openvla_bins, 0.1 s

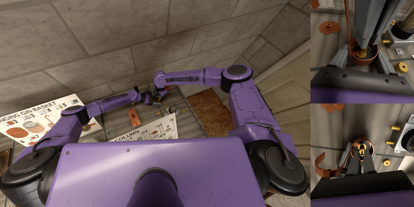R 32 -51 775, 0 42 91, 66 68 -32, 12. L 24 -30 820, 87 8 48, 14 90 -41, 66. Base. Head -2 66. Camera 757, 0 -41 -91

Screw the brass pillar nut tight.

128 128 128 128 112 92 34 128 128 128 128 128 128 163 128 128 128 128 128
